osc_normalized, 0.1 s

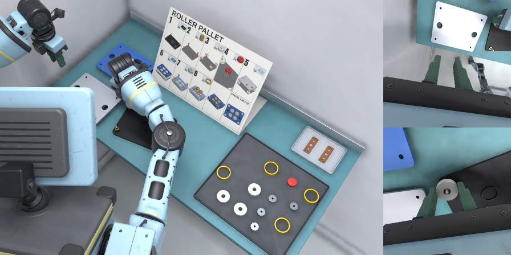R 637 -52 39, 0 0 -100, -38 -93 0, 40. L 622 159 252, 1 0 -100, -44 -90 -1, 27. Base. Camera -94 -442 1231, 48 11 -87, 19 -98 -2

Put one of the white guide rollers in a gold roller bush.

[0.000, 0.001, -0.025, 0.000, 0.000, 0.000, 0.44, 0.000, 0.000, 0.000, 0.000, 0.000, 0.000, 0.52, 0.000, 0.000, 0.000]
